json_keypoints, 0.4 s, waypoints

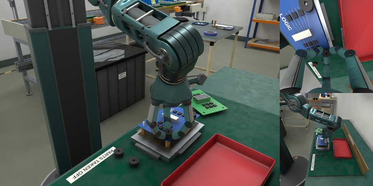R 490 70 84, 1 0 -100, 84 -54 0, 19, tips 0 -19 151, 15 9 151, -15 9 151. Base. Camera 842 -242 428, -75 49 -46, 54 84 0
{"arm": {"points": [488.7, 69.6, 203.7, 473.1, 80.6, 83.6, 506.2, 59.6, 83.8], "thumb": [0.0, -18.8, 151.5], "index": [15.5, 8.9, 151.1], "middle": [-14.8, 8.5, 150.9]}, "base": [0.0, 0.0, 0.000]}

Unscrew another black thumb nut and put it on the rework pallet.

{"arm": {"points": [488.5, 70.6, 204.0, 477.3, 66.9, 84.0, 500.6, 74.8, 84.1], "thumb": [0.0, -8.4, 146.6], "index": [1.7, 1.0, 143.3], "middle": [-2.7, 1.6, 144.2]}, "base": [-0.2, 0.0, 0.000]}
